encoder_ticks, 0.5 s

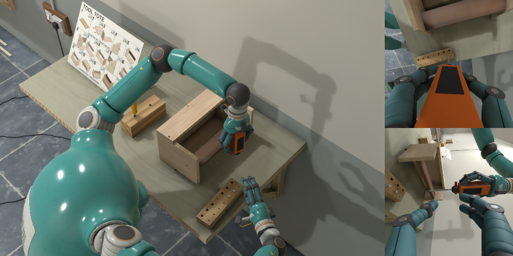R joints 93 78 -83 99 18 52 65, 504 -90 217, -2 100 1, 0 -1 100, 40, tips 0 -29 146, 12 28 147, -12 28 146. L joints 144 46 -98 80 -55 89 75, 510 43 274, 1 -1 -100, 96 28 0, 35, tips 0 26 144, 12 -26 146, -12 -26 146. Torso joints 417. Base. Camera 120 -968 1605, 15 64 -76, 96 -27 -3
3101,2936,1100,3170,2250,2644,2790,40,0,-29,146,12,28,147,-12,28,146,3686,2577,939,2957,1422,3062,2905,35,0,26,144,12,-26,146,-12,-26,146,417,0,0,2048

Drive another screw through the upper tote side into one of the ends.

3099,2935,1100,3169,2251,2645,2789,40,0,-29,146,12,29,146,-12,28,146,3639,2539,904,3027,1387,2946,3009,20,0,-10,127,12,3,135,-12,3,135,417,0,0,2048
